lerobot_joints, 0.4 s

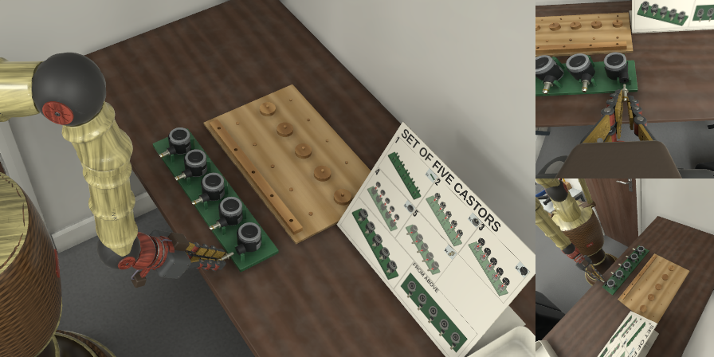R joints 23 27 43 114 -38 -48 -3, 537 -74 40, 68 21 -71, 30 -95 0, 9. Torso joints 266. Base. Camera 432 -1048 1491, 14 62 -77, 97 -23 -1
{"j1.pos": 22.8, "j2.pos": 27.3, "j3.pos": 42.8, "j4.pos": 113.5, "j5.pos": -38.2, "j6.pos": -48.1, "j7.pos": -3.4, "grip.pos": 7, "t1.pos": 265.9, "forward.pos": 0.0, "left.pos": 0.0, "turn_left.pos": 0.0}

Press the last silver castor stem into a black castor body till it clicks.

{"j1.pos": 22.1, "j2.pos": 27.4, "j3.pos": 42.4, "j4.pos": 113.1, "j5.pos": -37.9, "j6.pos": -47.5, "j7.pos": -2.7, "grip.pos": 0, "t1.pos": 265.9, "forward.pos": 0.0, "left.pos": 0.0, "turn_left.pos": 0.0}
